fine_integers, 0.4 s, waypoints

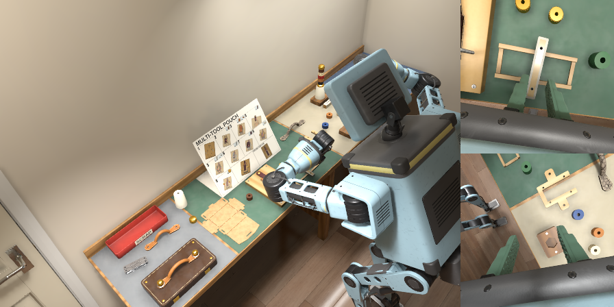R 505 -298 1023, 6 32 -95, 98 -21 -1, 60. L 470 12 861, 34 0 -94, 1 -100 0, 27. Base. Camera -365 1059 2213, 59 -43 -68, -66 -74 -11
50515,-29843,102350,-22574,-18294,-3654,6043,47030,1245,86121,30950,149,5378,2717,0,0,0

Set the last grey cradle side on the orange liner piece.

50518,-29844,102335,-22575,-18291,-3652,6043,47288,1589,82699,30926,-86,5379,2717,10,-11,0
